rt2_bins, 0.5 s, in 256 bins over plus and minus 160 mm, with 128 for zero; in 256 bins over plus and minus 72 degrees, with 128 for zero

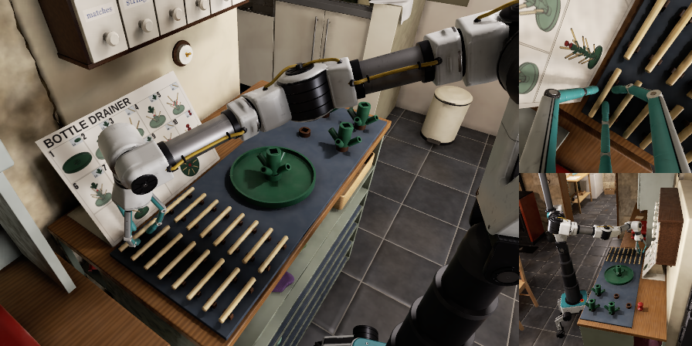R 748 4 31, 16 -7 -98, -92 36 -17, 30, tips 0 -23 199, 18 10 198, -18 10 199. Camera 333 480 723, 17 -73 -66, -97 -23 0

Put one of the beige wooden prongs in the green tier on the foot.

0 128 128 128 128 128 128 219 128 133 129 123 126 128 133 125 128
